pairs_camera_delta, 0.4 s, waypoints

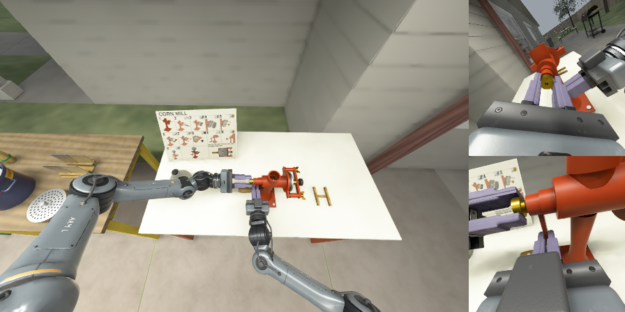R 99 152 738, 1 -73 68, 100 1 -1, 7. L 63 110 686, 100 1 -1, -1 99 17, 25. Base. Camera 830, 0 -53 -85

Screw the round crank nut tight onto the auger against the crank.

R: position x=+2 y=-1 z=+0 rotation rx=+0.1 ry=-0.2 rz=+0.4 grip=-7 | L: position x=+1 y=-1 z=+1 rotation rx=+10.0 ry=+0.2 rz=+0.1 grip=+15 | base forward=+0 left=+0 turn_left=+0.0
